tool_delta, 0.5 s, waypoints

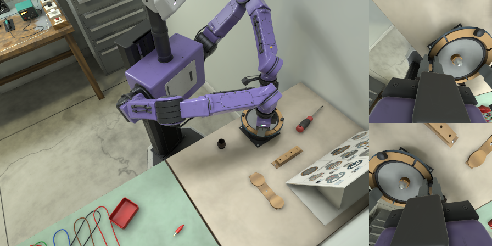R 221 891 594, 2 100 -1, -24 0 -97, 13. L 258 892 750, 2 100 -2, -24 -1 -97, 14. Base. Camera 1000, -8 80 59, 99 10 0

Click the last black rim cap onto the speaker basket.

R500500499500498500487 L501500498501498500486 B500500500
